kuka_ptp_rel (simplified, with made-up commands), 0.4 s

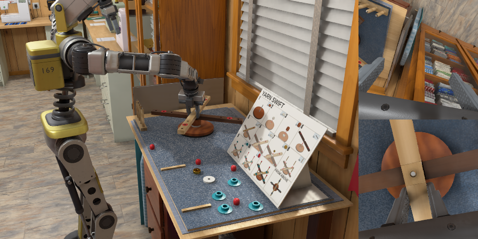R joints 86 31 -111 82 -92 52 7, 530 -124 100, 18 19 -96, 72 -69 0, 29. L joints 144 81 -103 122 -71 108 -136, 324 340 437, 26 0 -97, 0 100 0, 110. Torso joints 475. Base. Camera -227 -1614 778, 38 84 -39, 90 -43 -2

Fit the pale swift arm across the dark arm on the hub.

R: PTP_REL {A1 -0.56, A2 -0.22, A3 -0.09, A4 -0.50, A5 -0.24, A6 -0.44, A7 -0.13}
R: GRIP(0.1)
